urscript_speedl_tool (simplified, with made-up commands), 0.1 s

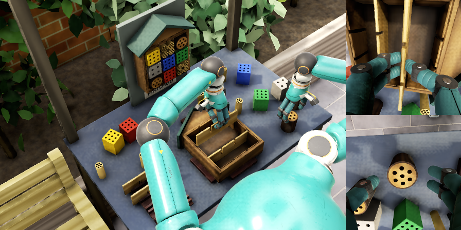R 376 1124 945, 0 100 -1, -80 0 -60, 71, tips 0 -45 146, 12 43 147, -12 43 147. L 99 1095 884, 8 99 -12, -60 15 79, 0, tips 0 9 145, 12 -8 147, -12 -8 147. Base. Camera 1222, -4 76 64, 100 5 0

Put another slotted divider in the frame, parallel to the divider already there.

right: speedl(in_tool([0.000, 0.000, 0.000, 0.00, 0.00, 0.00]), a=5)
right: rq_move(112)
right: set_thumb([0.000, 0.000, 0.000])
right: set_index([0.000, 0.000, 0.000])
right: set_middle([0.000, 0.000, 0.000])
left: speedl(in_tool([-0.005, 0.000, 0.031, 0.00, 0.00, 0.00]), a=5)
left: rq_move(255)
left: set_thumb([0.000, 0.000, 0.000])
left: set_index([0.000, 0.000, 0.000])
left: set_middle([0.000, 0.000, 0.000])
set_base([0.000, 0.000, 0.00])
